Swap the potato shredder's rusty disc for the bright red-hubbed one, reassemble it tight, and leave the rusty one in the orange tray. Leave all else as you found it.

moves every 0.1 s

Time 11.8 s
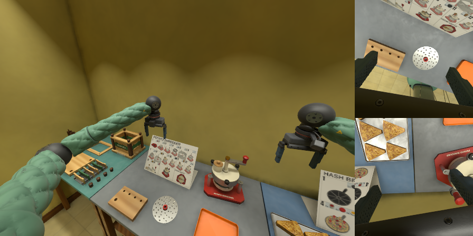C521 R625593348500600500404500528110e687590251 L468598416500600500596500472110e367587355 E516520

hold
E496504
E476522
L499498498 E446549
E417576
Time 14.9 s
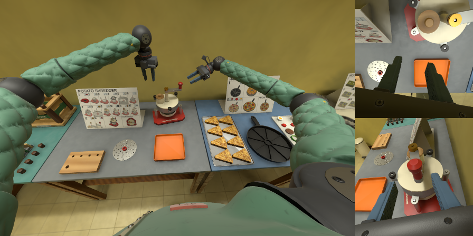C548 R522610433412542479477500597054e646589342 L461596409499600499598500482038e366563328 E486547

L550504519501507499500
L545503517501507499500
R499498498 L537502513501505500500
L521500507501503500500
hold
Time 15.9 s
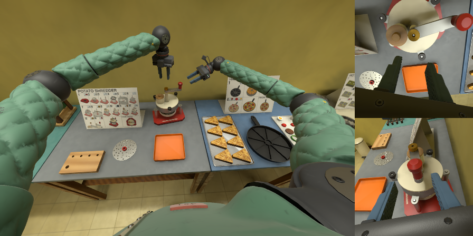C548 R522610433412542479477500597054e646589342 L482598418500600500596500472038e385562338 E486547

R499497498 L500497498
hold
hold
hold
hold
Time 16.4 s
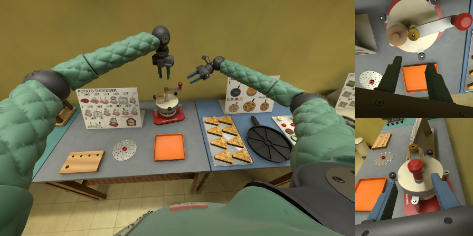C548 R521610433412542479477500597054e646589342 L482598418500600500596500472038e385562338 E486547

R488503496 L500509502500504500500
R477508494500499500500 L500520505500507500500
R471511494 L499530508500510500500
R471510495 L498534510500512500500
R471510493 L499536509500512500500
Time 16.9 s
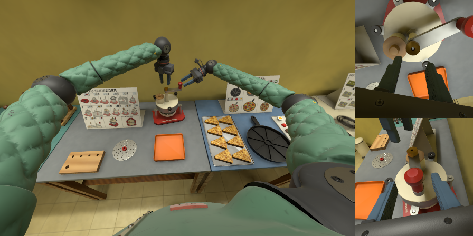C548 R509615431412542478475500597054e640592345 L483612422500600499590500456038e387567339 E486547

R475508493500499500500 L499531507500510499500
R485504495 L499526503501506499500
L499518500501503500500
L500508499
hold
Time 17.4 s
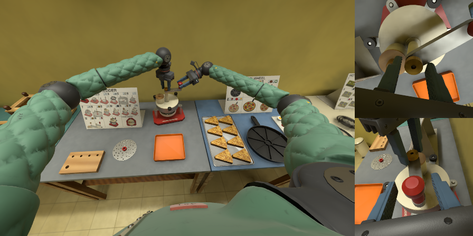C548 R504617429412542477475500597054e637595347 L483622424500600500586500449038e388572338 E486547

hold
R499498499501500500475
hold
R499498498500500500500
hold
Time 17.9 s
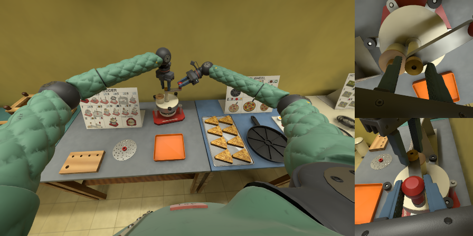C548 R504617429412542477475500597031e637595347 L483623424500600500586500449038e388573338 E486547

hold
L499498498500500500462
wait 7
L499498498
hold
hold
L499498498500477500500
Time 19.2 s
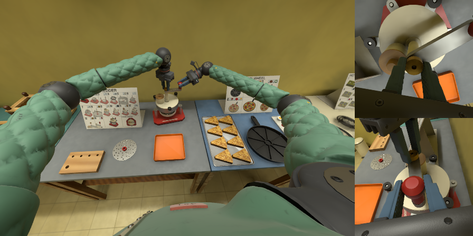C548 R504617429412542477475500597031e637595347 L482623424500600500586500449025e388573338 E486547

L499498498500455500500
L499498498500446500500
L499498498500445499500e510514502
L499498499500445499500
L499498499500445500500
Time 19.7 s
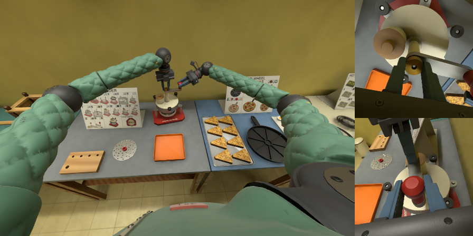C548 R504617429412542477475500597031e637595347 L483623424500600500596500529025e388577338 E486547

L499498498500445500500
L499498498500445500500
L498498498500445500500e511514502
L498498498500444500500
L499498498500446500500
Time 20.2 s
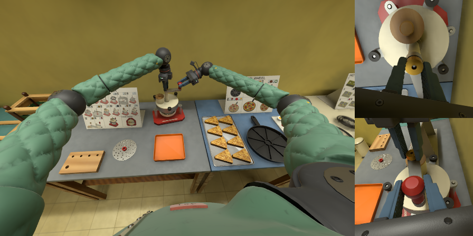C548 R504617429412542477475500597031e637595347 L482622424500600501525499597025e390582337 E486547

R500497499 L499498498499446500500
L499498497500446499500
L499498497500444499500e512515501
L499498497499443500500
L499498497499443500500
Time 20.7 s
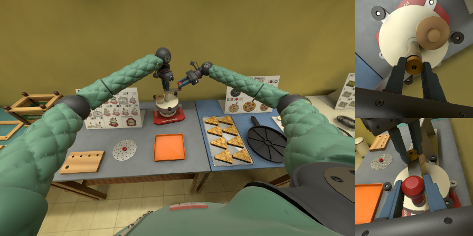C548 R504617429412542477474500597031e637595346 L483623424500600500423500563025e392588336 E486547

L499498497500443500500e514516501
L499498497500444500500
L499498498500444500500
L500498498500442500500
L500498497500443499500e518518501
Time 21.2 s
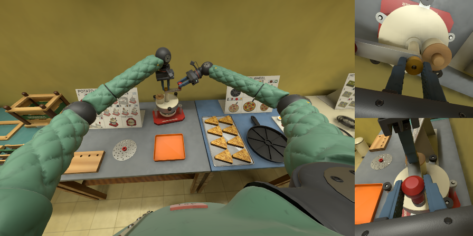C548 R504617429412542477475500597031e637595346 L482622424499600500407500463025e395596335 E486547

L500498497500443499500
L500498497499444499500
L500498498499444500500e521518500
L500498498500444500500
L500498498500450500515
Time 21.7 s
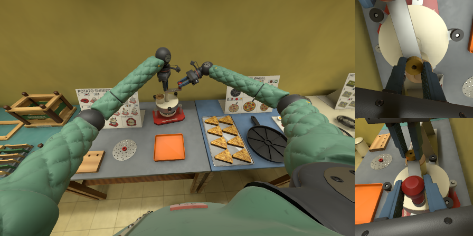C548 R504617429412542477475500597031e637595346 L482622424500600500487500401025e401606334 E486547

L500498498500470499509
hold
L500498498500499500500
hold
hold
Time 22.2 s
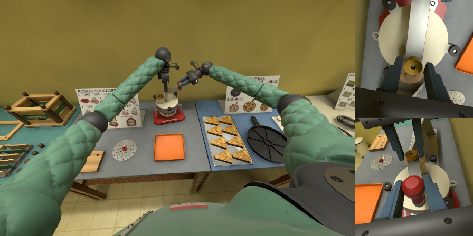C548 R504617429412542477475500597031e637595347 L482622424500600500513500401034e403609333 E486547

L500498499500508500500e500489505
L500498499500529500500e483462510
L498497499500547500500
L496497498500555500500
L500499498500558499500
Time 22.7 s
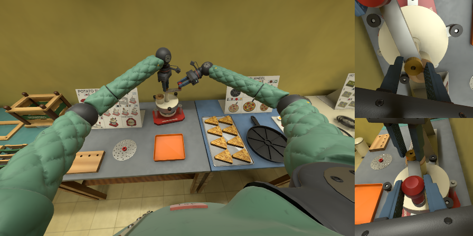C548 R504617429412542477475500597031e637595347 L482623424499600500455500411034e396596336 E486547

L499497499500557499500
L500498499500557500500
L500498498500558500500
L499498498500558500500
L498498498500556500500
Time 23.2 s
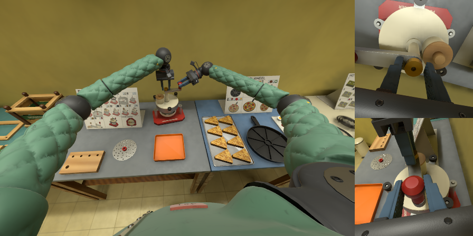C548 R504617429412542477475500597031e637595347 L482622424500600500400500497034e391587337 E486547

L499498499500555500500
L500498499500555500500
L500498499500555500500
L499498498500555500500e505495503
L499498498500554499500
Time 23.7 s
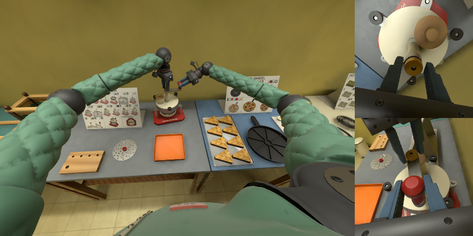C548 R504617429412542477475500597031e637595347 L482622424499600500445499584034e389580338 E486547

L500499498499554499500
L499498499500554500500
L499498499500555500500
L500498498500554500500
L500498498500554500500
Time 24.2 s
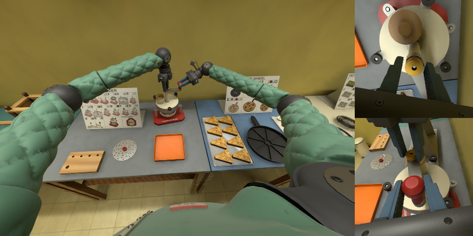C548 R504618429412542477475500597031e637595347 L483623424500600500542500591034e388575338 E486547

L499498499500554500500
L499498499500554500500e507499503
L499498498500555500500
L499498498500554500500
L499498499500555500500
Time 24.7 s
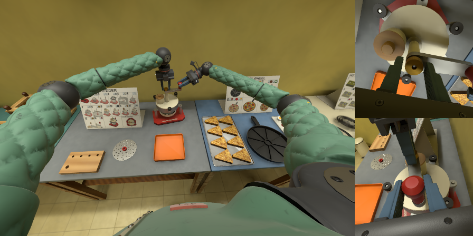C548 R504617429412542477475500597031e637595347 L482622424500600500599500511034e388571338 E486547

L499499498500554500500
L499498498500548500466
L499498499500528500500
hold
L500499498500501500500
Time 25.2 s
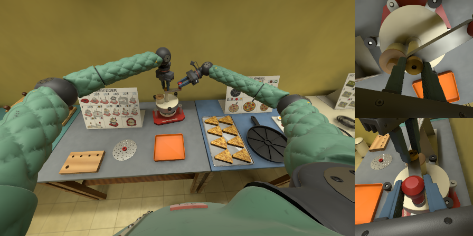C548 R504617429412542477475500597031e637595347 L482622424500600500586500449025e387569339 E486547

hold
hold
L499499499500477500500
L499498499500455500500
L499498499500447500500
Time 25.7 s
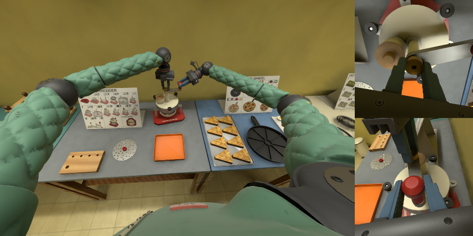C548 R504617429412542477475500597031e637595347 L482622424500600500599500490025e388570339 E486547

L499498498500445500500e509513502
L499498498500446500500
L499498498500445500500
L499498499500445500500
L499498498500446500500
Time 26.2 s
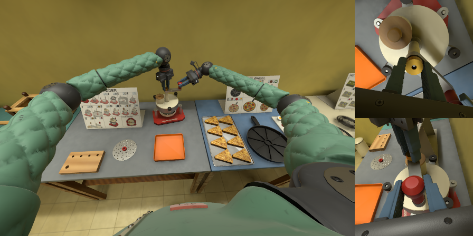C548 R504617429412542477475500597031e637595347 L483622424500600500562500579025e388574338 E486547

L499498498500446500500
L499498498500445500500
L499498498500445500500e511514502
L499498498499446500500
L499498498499445500500
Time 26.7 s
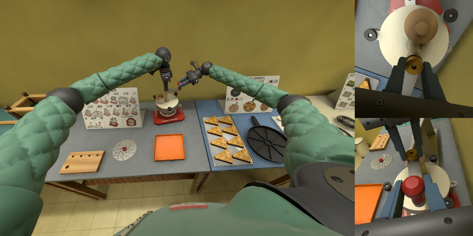C548 R504617429412542477475500597031e637595347 L483622424500600500465500594025e389579337 E486547

L499498498499446500500
L499498497500446500500
L500498497500446500500
L500498498499445500500e514515502
L500498498499444500500
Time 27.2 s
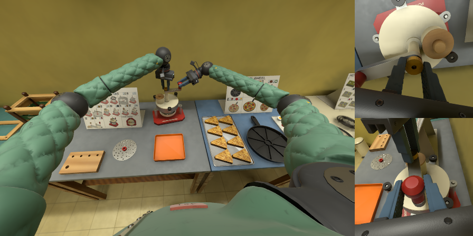C548 R504617429412542477475500597031e637595347 L482622424500600500402500519025e391584337 E486547

L500498497500444500500
L500498497500444499500
L500498497500443499500
L500498498500442499500
L500498498500443499500e516517501
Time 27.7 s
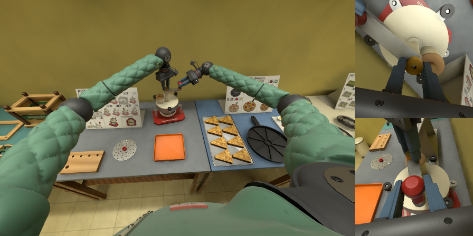C548 R504617429412542477475500597031e637595347 L482622424500600500436500423025e393591336 E486547

L500498498500443499500
L500498498500444500500
L501498498499446500515
L500498498500467499509
hold
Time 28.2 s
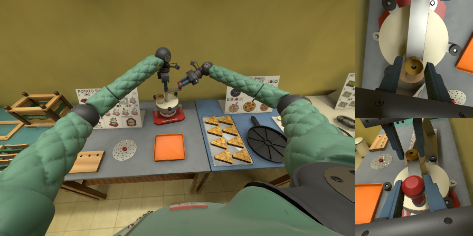C548 R504617429412542477475500597031e637595346 L482622424500600500512500401036e397599335 E486547

L500498498500498500500
L500499499500504500500
L500499499500524500500
L499498498500545500500e501488505
L499497498500556500500
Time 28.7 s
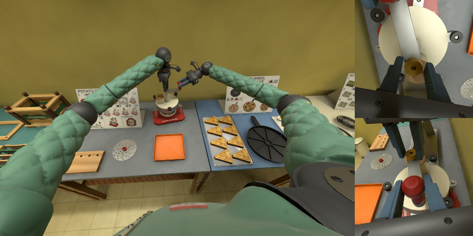C548 R504617429412542477475500597031e637595347 L483622424500600500468500405034e396596336 E486547

L499498499500557500500
L499498499500556500500
L499498498500556500500
L499498498500558500500e503490504
L499498499500558500500
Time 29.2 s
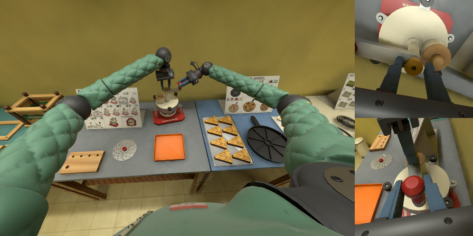C548 R504617429412542477475500597031e637595347 L482622424499600500402499482034e392588337 E486547

L500498499500556499500
L499498498500555499500
L499497498500555500500
L499498498500554500500
L500498499500555500500
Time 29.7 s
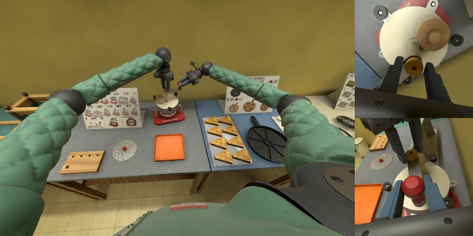C548 R504617429412542477475500597031e637595347 L482622424500600500433500575034e390581338 E486547

L500498499500554500500e507495504
L500498498500555500500
L499499498500555500500
L499498499500554500500
L499498499500554500500
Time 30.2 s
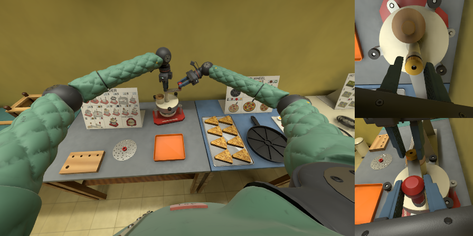C548 R504617429412542477475500597031e637595347 L483622424500600500529500596034e389576338 E486547

L499498498500554500500
L499498498500554500500
L499498499500554500500
L499498499499554500500e508500503
L499498498499554500500
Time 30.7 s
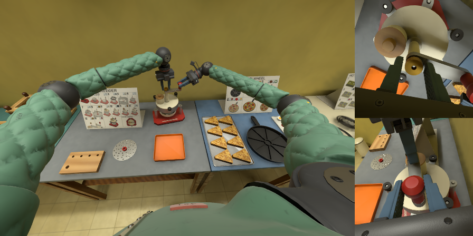C548 R504617429412542477475500597031e637595347 L482622424500600500594500535034e388572338 E486547

L500499498500554500500
L499498499500555500500
L499498498500550500466
L500498498500531500500
L499499498500512500500
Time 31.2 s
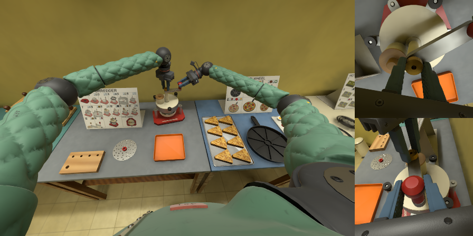C548 R504617429412542477475500597031e637595347 L483622424500600500586500450025e388569339 E486547

hold
hold
hold
L500499499500477500500
L500499499500455500500
L500499498500447500500
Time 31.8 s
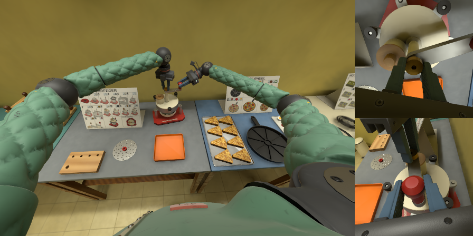C548 R504617429412542477475500597031e637595347 L483622424500600500598500479025e388570339 E486547

L499499498500445499500
L499499498500446499500e508512502
L499499498500445500500
L500499498500445500500
L500499499500446500500
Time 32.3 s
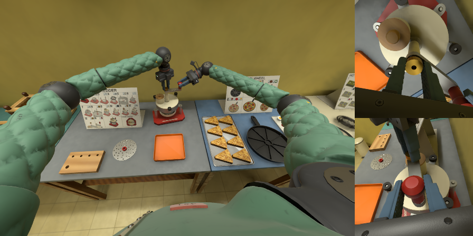C548 R504617429412542477475500597031e637595347 L483622424500600500569500572025e388573338 E486547

L500499499500445500500e511514502
L499498498500444500500
L499498498500445500500
L499499498500447500500
L500498498500445500500
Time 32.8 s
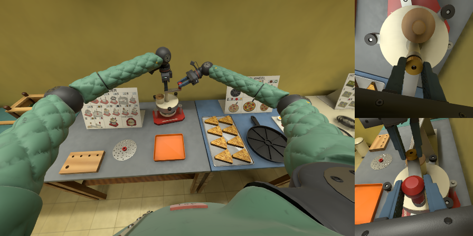C548 R504617429412542477475500597031e637595347 L483622424500600500474500597025e389578338 E486547

L500498498500446500500
L500498498500446500500
L500498498500446499500e511515501
L500498498500445499500
L500498498499446499500
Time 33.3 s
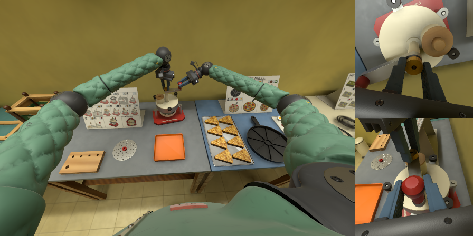C548 R504617429412542477475500597031e637595347 L483622424499600501404499529025e391583337 E486547

L500498498500444499500
L500498498500444500500
L500498498500442499500e514518501
L500498498500442499500
L500498498500442499500
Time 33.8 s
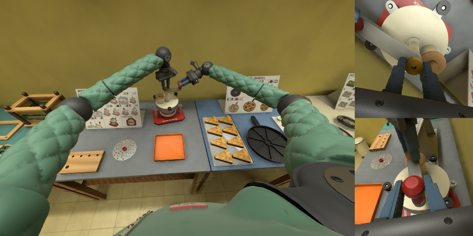C548 R504617429412542477475500597031e637595347 L482622424499600500420500439025e393590336 E486547

L500498498500442499500
L500498498500444500500
L500498498500448500514e517517500
L500498498500466499509
hold
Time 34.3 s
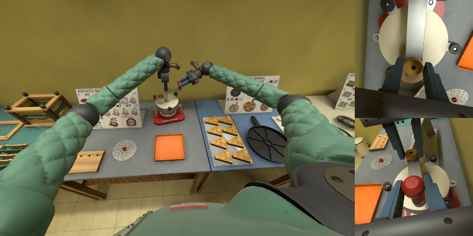C548 R504617429412542477475500597031e637595346 L483622424500600500511500401040e397598335 E486547

L499499498500498500500
hold
hold
L500498499500504500500
L500498499500524500500
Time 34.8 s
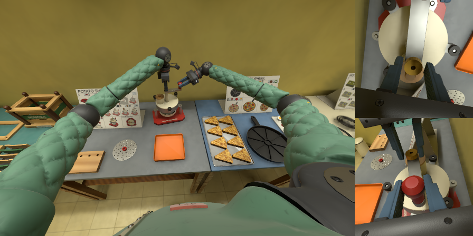C548 R504617429412542477475500597031e637595347 L483622424500600500511500401034e397598335 E486547

L499498499500545500500
L499498499500555499500
L499498498500557499500
L499498498500558500500
L499497499500558500500
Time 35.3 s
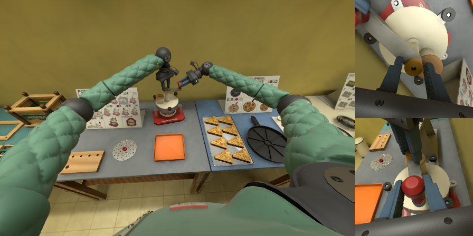C548 R504617429412542477475500597031e637595347 L483622424500600500424499435034e393590337 E486547

L500498499500556500500e503489504
L499498498500556500500
L499499498500555499500
L499498499500555499500
L499498499500555500500
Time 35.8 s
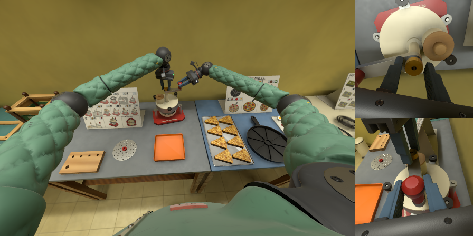C548 R504617429412542477475500597031e637595347 L483622424500600500405500533034e390583337 E486547

L500498498500555500500
L499498498500554500500e505495503
L500498498500554499500
L500498499500555499500
L499498499500555500500
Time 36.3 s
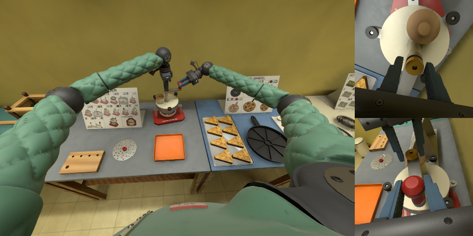C548 R504617429412542477475500597031e637595347 L483622424500600500479500598034e389578338 E486547

L499498498500554500500
L499499498500554500500
L499498499500554500500
L499498499500555500500
L500498498500554500500e507499503
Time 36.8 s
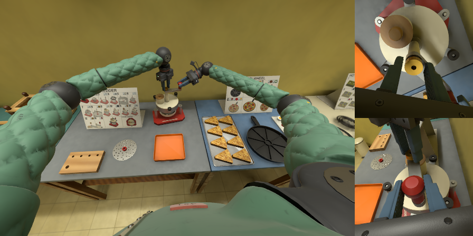C548 R504617429412542477475500597031e637595347 L483622424500600500572500569034e388572338 E486547

L499498498500553500500
L499499498500554500500
L499498499500554500500
L499498499500555500500
L499498499500551500466
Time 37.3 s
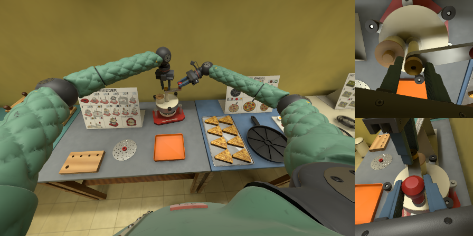C548 R504617429412542477475500597031e637595347 L483622424500600500597500475034e388569339 E486547

L499499498500532500500
hold
hold
hold
hold
L500499498500478500500
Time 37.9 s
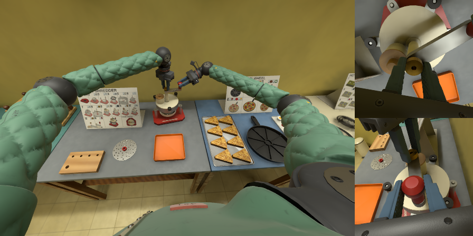C548 R504617429412542477475500597031e637595347 L483622424500600500586500449025e387568339 E486547

L500499498500455500500
L500499498500447500500
L500499498500446499500e509513502
L500498498500446499500
L500498498499445499500
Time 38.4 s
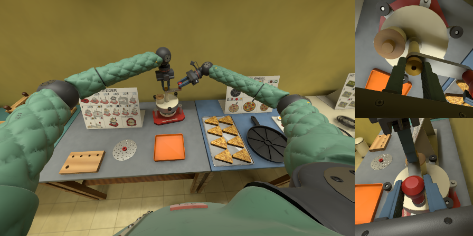C548 R504617429412542477475500597031e637595347 L483622424500600501592500539025e388572338 E486547

L500499498499445499500
L500498498500446500500
L500498498500446500500
L500498498500446499500e510514502
L500498498500445499500
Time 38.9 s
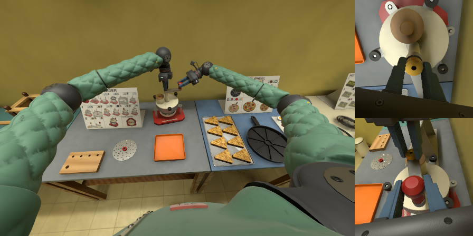C548 R504617429412542477475500597031e637595347 L483622424500600500515500599025e388575338 E486547

L500498498500446500500
L500498498500445500500
L500498498500445499500
L500498498500446499500
L500498498500445499500e513517502
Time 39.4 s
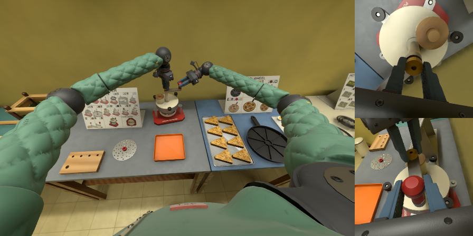C548 R504617429412542477475500597031e637595347 L483622424499600501424499565025e390580338 E486547

L500498498500445499500
L500498498500446499500
L500499498500445500500
L499499498500446500500
L499498498500444500500
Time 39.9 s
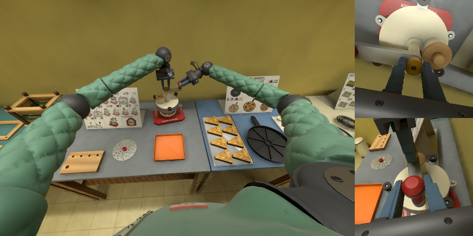C548 R504617429412542477475500597031e637595347 L483622424500600500405500469025e392587337 E486547

L500498498500443500500
L500498499500443500500
L500498499500442499500e515518500
L499498498500443499500
L499499498500445500500
